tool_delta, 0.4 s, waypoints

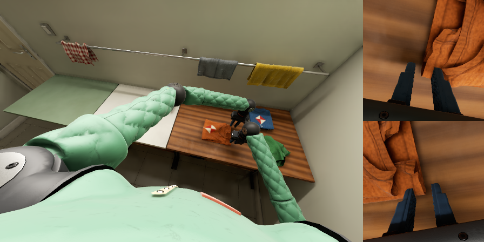R 364 781 385, -9 99 13, 97 12 -22, 24. L 399 781 526, -14 99 -7, -96 -12 25, 24. Base. Camera 826, 0 81 59, 100 1 0

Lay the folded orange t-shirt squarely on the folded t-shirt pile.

R500503497498500500500 L500498496502500500500 B500500500
